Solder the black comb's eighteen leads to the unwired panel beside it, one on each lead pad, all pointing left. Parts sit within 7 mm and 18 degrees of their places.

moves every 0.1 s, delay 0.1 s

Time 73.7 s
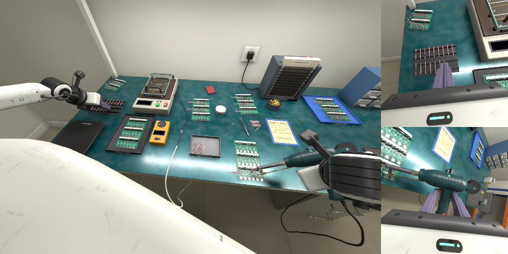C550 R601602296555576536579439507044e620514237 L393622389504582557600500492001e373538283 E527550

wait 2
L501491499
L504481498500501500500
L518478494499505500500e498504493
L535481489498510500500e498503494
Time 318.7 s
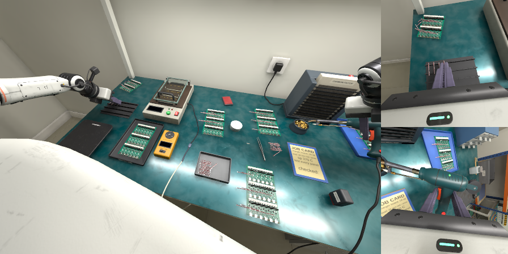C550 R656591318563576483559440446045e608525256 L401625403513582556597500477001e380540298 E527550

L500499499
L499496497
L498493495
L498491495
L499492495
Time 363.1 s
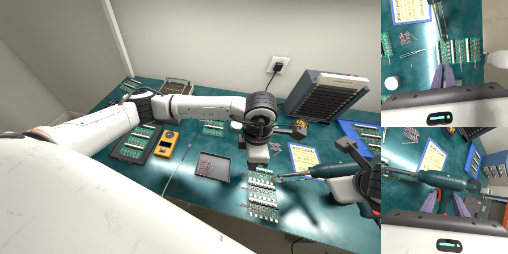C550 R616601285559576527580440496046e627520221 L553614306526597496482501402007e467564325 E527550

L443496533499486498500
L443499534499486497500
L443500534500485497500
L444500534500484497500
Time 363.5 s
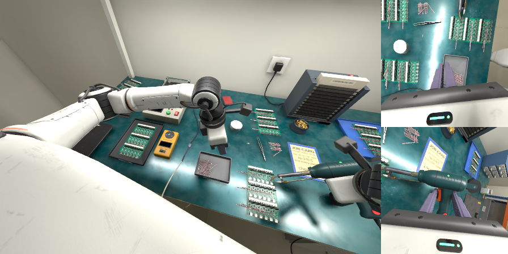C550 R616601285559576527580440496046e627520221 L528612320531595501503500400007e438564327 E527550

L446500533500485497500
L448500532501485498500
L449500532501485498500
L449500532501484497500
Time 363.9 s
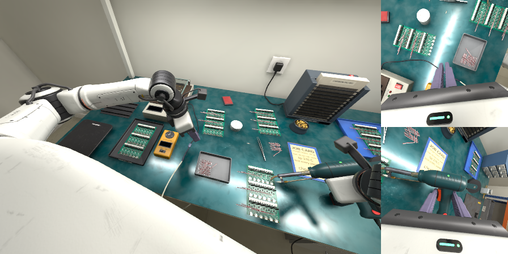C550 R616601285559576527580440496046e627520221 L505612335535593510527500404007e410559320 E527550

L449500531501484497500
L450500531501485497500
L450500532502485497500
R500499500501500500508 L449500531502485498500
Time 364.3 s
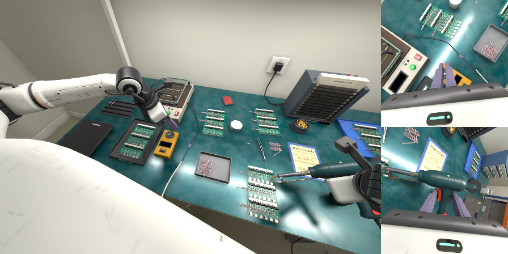C550 R616601285559576527580440496046e627520221 L482612349536591519549499413007e390550308 E527550

L449499531502485498500
L449499531503484497500
L449500531503484497500
L448500532502485498500
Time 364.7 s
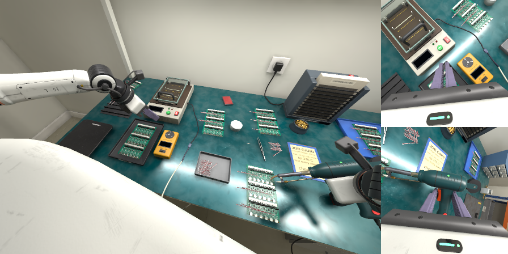C550 R616601285559576528580440496046e627520220 L460612362534589531568500427007e380538297 E527550

L447500533502485498500
L446500533503485498500
L444499533504484499500
L442499533503484499500
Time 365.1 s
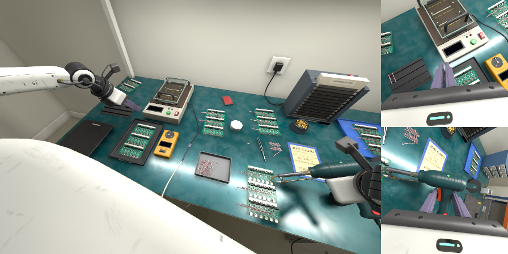C550 R616601285559576528580440496046e627520220 L436612377528586542583499444007e376530290 E527550

L441499534503485499500
L441500535504485499500
L441502535504486499500
L445506532503488499500
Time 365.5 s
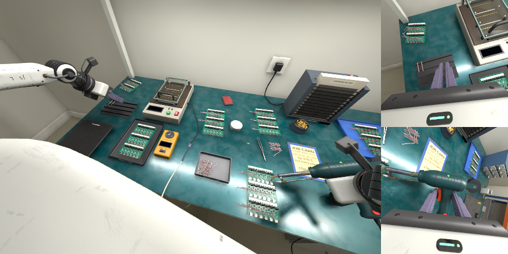C550 R616601285559576528580440496046e627520220 L410612392520584551594500465007e376529289 E527550

L453512527502490500500
L467517519502493501500
L484520509501497501500
L496517502
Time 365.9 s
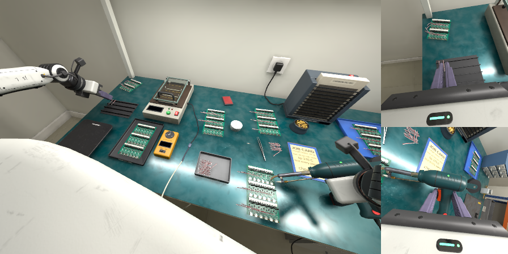C550 R616601285559576528580440496046e627520220 L392617402513582556597500477007e378535294 E527550

L500509500
hold
hold
L500500500
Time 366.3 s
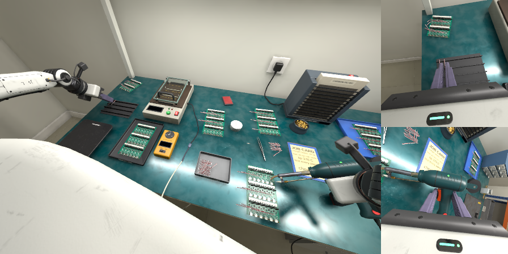C550 R616601285559576528580440496046e627520220 L391621402513582556597500477007e379537295 E527550

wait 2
R500499500500500499504 L501505503
L502509506500501499500
R499499500500500500500 L502511507
L502509506
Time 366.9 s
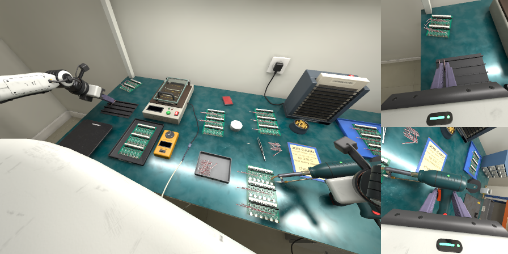C550 R616601285559576528579439496045e627520221 L392623403514582555597500476007e379539296 E527550

R500499500500500500504 L501505504
hold
hold
L500500500500500500497
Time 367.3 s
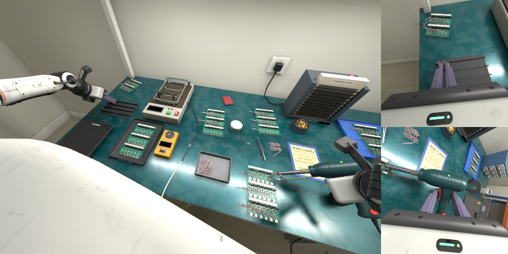C550 R616601285559576527580440496044e627520221 L392625405514582555597499476007e381542298 E527550

hold
hold
hold
hold
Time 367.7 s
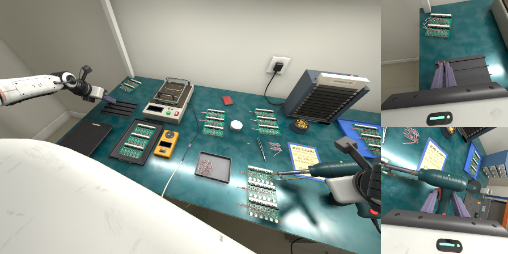C550 R616601285559576527580440496044e627520221 L392625405514582555597499476003e381542298 E527550

hold
L500499499
L499496497500500500497
L498493495
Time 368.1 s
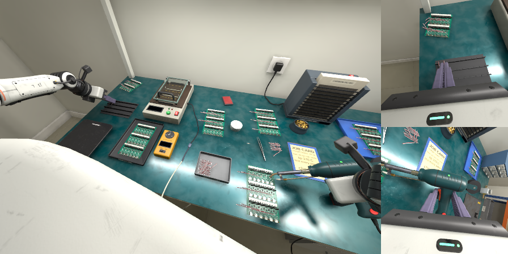C550 R616601285559576527580440496044e627520221 L392625405514582555597499476001e381542298 E527550

L498491495
L499493495500500500504
L499496497
hold
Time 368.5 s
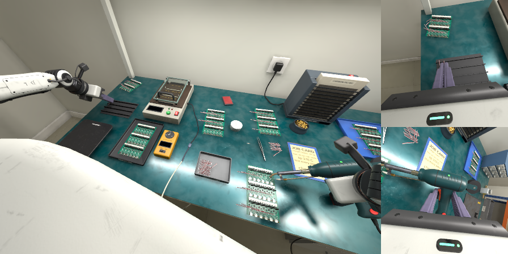C550 R616601285559576527580440496044e627520221 L392622403514582556597500476001e379538296 E527550

L500500500
hold
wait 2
L500490500
L503481498500501500500
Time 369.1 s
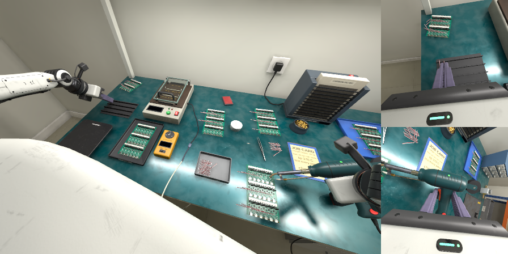C550 R616601285559576527580440496044e627520221 L392621403514582555597499476001e379538296 E527550

L517478489499505501500
L534481480498508501500
L547487473497511501500
L555495467497513501500
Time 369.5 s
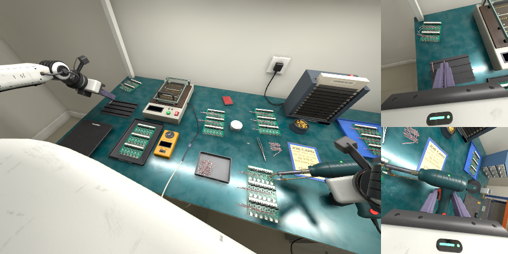C550 R616601285559576527580440496044e627520221 L402612397517583553595500468001e377532292 E527550

L558499465497515501500e496497494
L559500465496516501500e499501497
L559500466496516501500e501503503
L556503465496516501500
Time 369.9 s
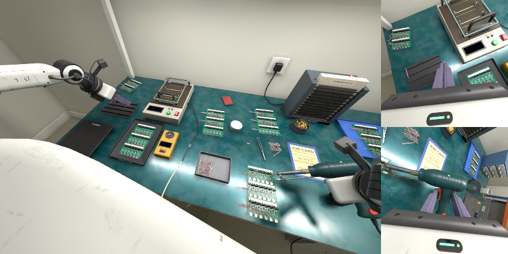C550 R616601285559576527580440496044e627520221 L427612382526586544585501448001e376530289 E527550

L555501467497515501500
L553501467497515502500
L552501468497516502500
L551501469497516502500
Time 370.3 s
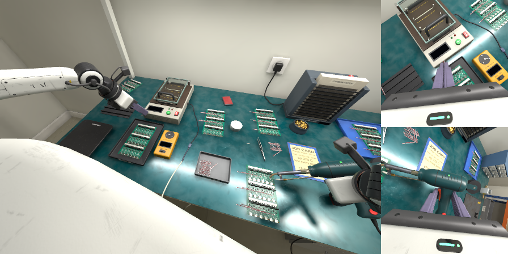C550 R616601285559576527580440496044e627520221 L451612367532589533571501429001e377533293 E527550

L551500469497516502500
L551500469497515503500
L550500469498515503500
L549501469498516503500
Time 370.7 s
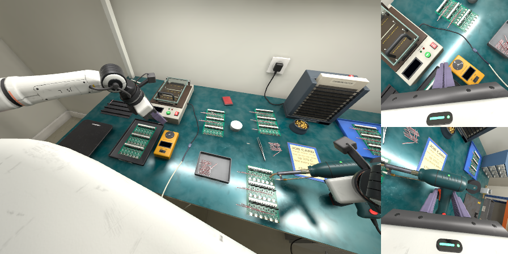C550 R616601285559576527580440496044e627520221 L474612354535591521552500415001e383543302 E527550

L549501469498516502500e532523527
L550501469498515503500e536521528
L551500469499515503500
L551500468499515503500
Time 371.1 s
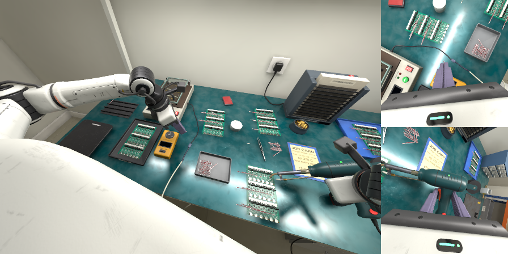C550 R616601285559576527580439496044e627520221 L496613340535593511530500405001e398554314 E527550

L551500468499515503500
L552500467499516503500
L554500466500516503500
L555500466500515503500
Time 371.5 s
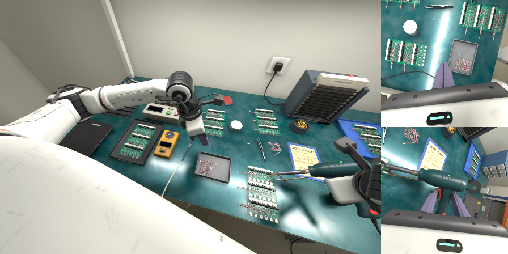C550 R616601285559576527580439496044e627520221 L519613326531595502507500400001e421562324 E527550

L556500466500514503500
L556501466500514503500
L556504466501514502500
L555508468501512502500
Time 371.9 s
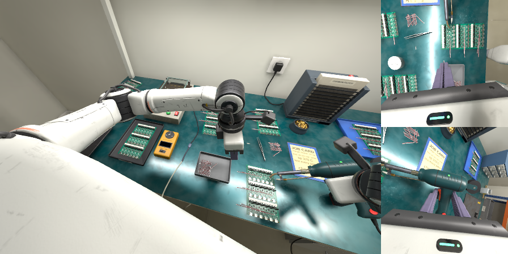C550 R616601285559576527580439496044e627520221 L544613311525597496484500401001e451564327 E527550

L548514475500507501500
L539519482
L526520490
L516516495
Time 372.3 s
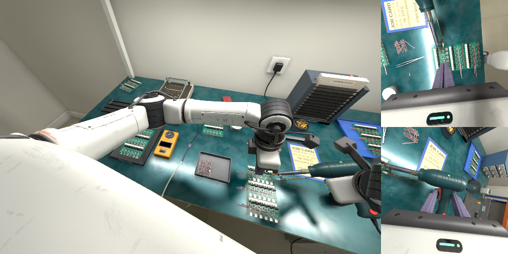C550 R616601285559576527580440496044e627520221 L564620301522597494475499403001e475565321 E527550

L508509499
hold
hold
hold
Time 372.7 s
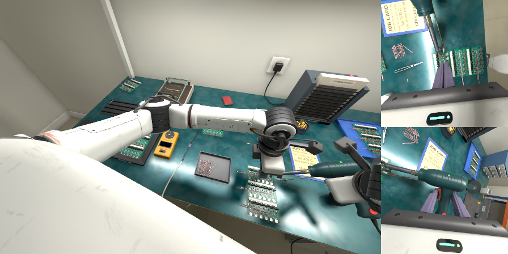C550 R616601285559576527580440496044e627520221 L567623300523597494476500403001e478566319 E527550

hold
R499501501 L501503500
R497504502 L502506501
R497506502 L502507501
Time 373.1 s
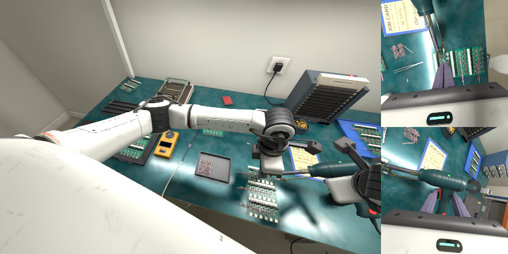C550 R616602286559576527580440496044e627520221 L567624300523597494476500403001e478567319 E527550

R497505502 L501506500
R498504501 L500504500
R499504500
L500502500
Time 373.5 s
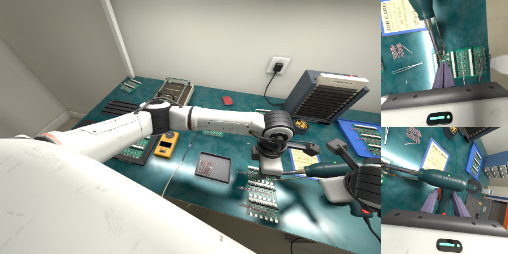C550 R615604287559576527580440496044e627521224 L568626301524597494476500403001e478568318 E527550

hold
hold
hold
hold
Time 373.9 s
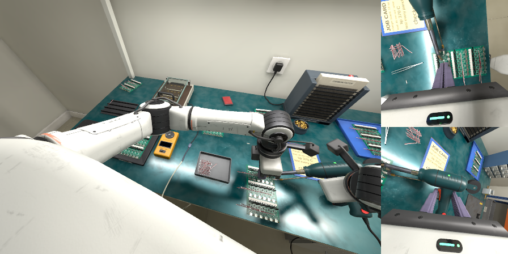C550 R615605286559576528580440496044e627522223 L567626301524597494476500403001e478568319 E527550

hold
hold
hold
hold
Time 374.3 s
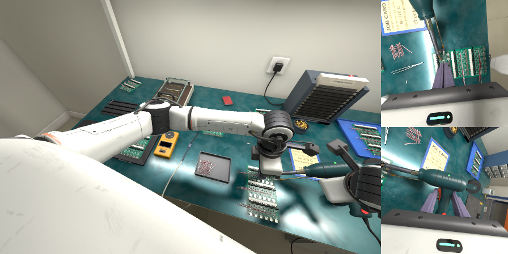C550 R615605286559576528580440496044e627522223 L567626301524597494476500403001e478568319 E527550

hold
hold
hold
hold
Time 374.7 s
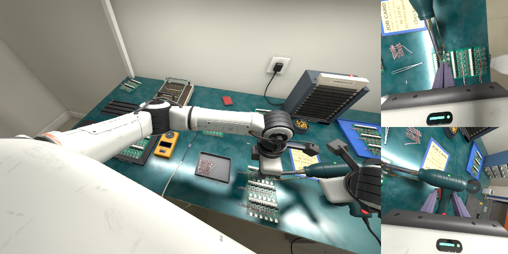C550 R615605286559576528580440496044e627522223 L567626301524597494476500403001e478568319 E527550

R500499500
R503495499
R506491498
R511491497
R512494497
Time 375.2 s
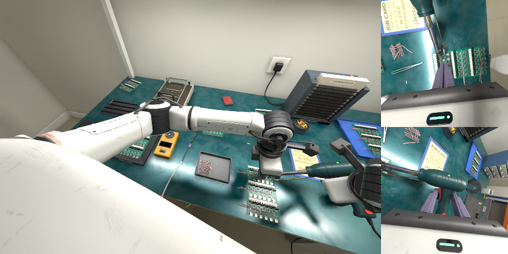C550 R616603286559576527580440496044e627521221 L568626301524597494476500403001e478568318 E527550

R508496498
R503498499
hold
hold
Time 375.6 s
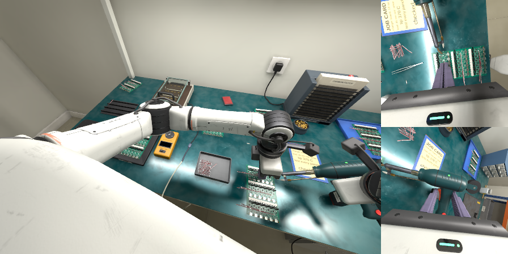C550 R620601285559576527580440496044e628521217 L568626301524597494476500403001e478568318 E527550

hold
hold
hold
hold
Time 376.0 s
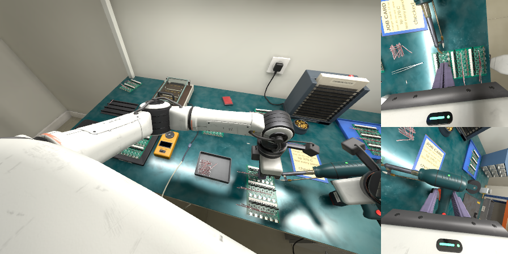C550 R620601285559576527580440496044e628521217 L568626301524597494476500403001e478568318 E527550

hold
hold
R500500500500500500508 L500501500500500500510
L500501500500500500507
hold
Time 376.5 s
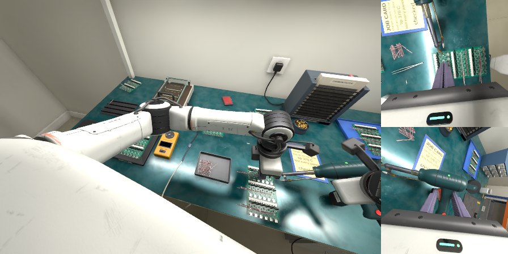C550 R620601285559576527580440496044e628521217 L568626301524597494476500403001e478568318 E527550

hold
R500499500500500500508
hold
L499498500
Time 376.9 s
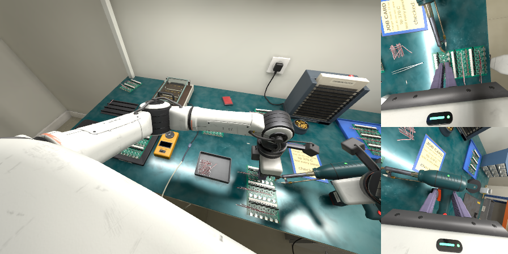C550 R620601285559576527580440496045e628521217 L568626301524597494476500403007e478568318 E527550

L497490500
L493481502
L483474507500498500500
R499499500 L471474512500496499500
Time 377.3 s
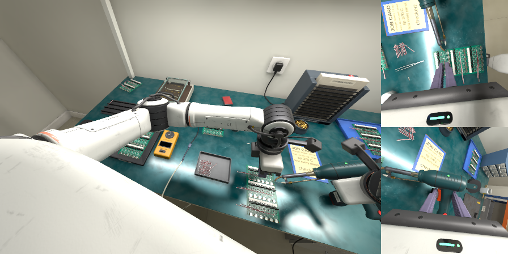C550 R620601285559576527580440496046e628521217 L565621301524597494476500403007e477566320 E527550

L459480521500492498500
R499499500500500500508 L449488528499489498500
L445495531499488498500
L445499531499487498500
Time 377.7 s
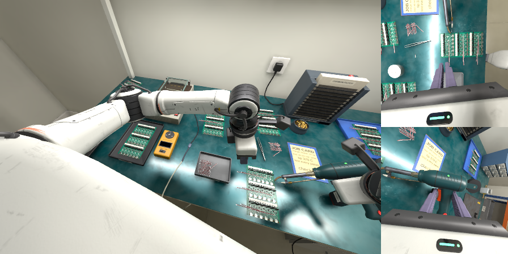C550 R620601285559576527580440496046e628521217 L546613311528596497489500401007e459564327 E527550

L445500531499486497500
L445500532500485497500
L446500533500485498500
L447500532500486498500
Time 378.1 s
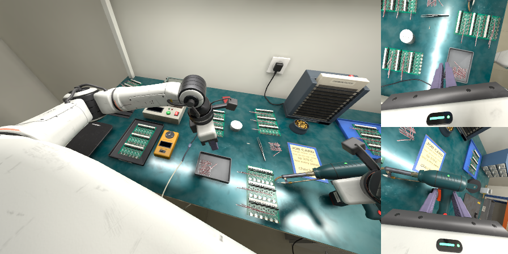C550 R620601285559576527580440496046e628521217 L522612325533594504511500401007e429563326 E527550

L448500531501486497500
L448500530501485497500
L449500530501485498500
L450500530501485498500
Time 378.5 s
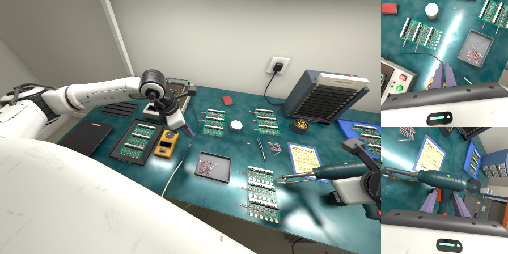C550 R620601285559576527580440496046e628521217 L498612339535593512533500406007e404557317 E527550

L450500530501485497500
L450500531502486497500
L450500530502486497500
L450499530502485498500
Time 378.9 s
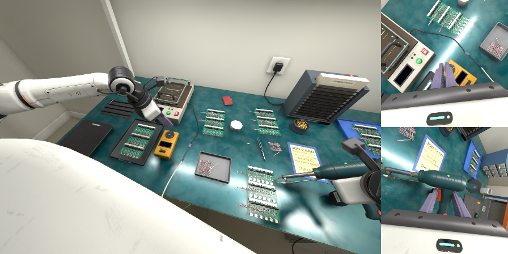C550 R620601285559576527580440496046e628521217 L476612352536591522553500415007e387547305 E527550

L449499530502485498500
L449500531503485498500
L448500531503486498500
L448500531503486498500
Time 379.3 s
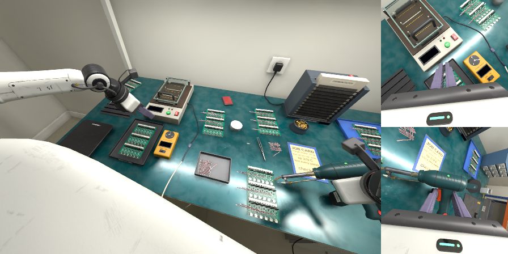C550 R620601285559576527580440496046e628521217 L454612365533589533571500430007e378535295 E527550

L447500531503485498500
L445499531503485498500
L444499532503485498500
L443499533503485499500
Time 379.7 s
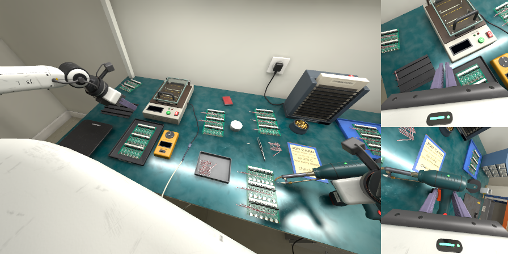C550 R620601285559576527580440496046e628521217 L430612379527586543585500447007e376529289 E527550

R500499500 L443500533503486499500
L443501532503487499500
L444502532503487500500
L447505530503488500500
